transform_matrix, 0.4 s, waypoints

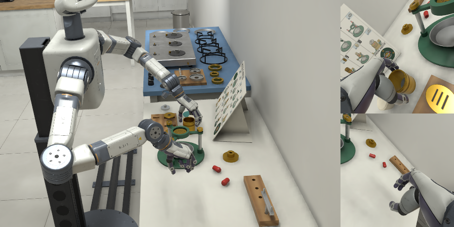R 436 -344 174, 0 -1 -100, 97 24 0, 38, tips 15 20 124, 23 73 126, 6 73 125, -10 40 66, -22 40 59. L 509 219 60, 0 0 -100, -87 49 0, 78, tips 15 0 125, 24 -93 125, 6 -94 125, -10 -41 66, -21 -39 60. Base. Camera 390 -1559 1047, 1 89 -47, 100 -4 -4
right matrix: -0.241 0.971 0.003 0.436 0.971 0.241 -0.005 -0.344 -0.006 0.002 -1.000 0.174; gripper: 0.038; thumb: 0.015 0.020 0.124; index: 0.023 0.073 0.126; middle: 0.006 0.073 0.125; ring: -0.010 0.040 0.066; little: -0.022 0.040 0.059
left matrix: -0.493 -0.870 -0.003 0.509 -0.870 0.493 0.001 0.219 0.001 0.003 -1.000 0.060; gripper: 0.078; thumb: 0.015 0.000 0.125; index: 0.024 -0.093 0.125; middle: 0.006 -0.094 0.125; ring: -0.010 -0.041 0.066; little: -0.021 -0.039 0.060
base: 0.000 0.000 0.000

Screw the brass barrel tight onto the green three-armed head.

right little: -0.021 0.039 0.059
left matrix: -0.493 -0.870 -0.002 0.509 -0.870 0.493 0.001 0.219 0.000 0.002 -1.000 0.053; gripper: 0.079; index: 0.023 -0.094 0.126
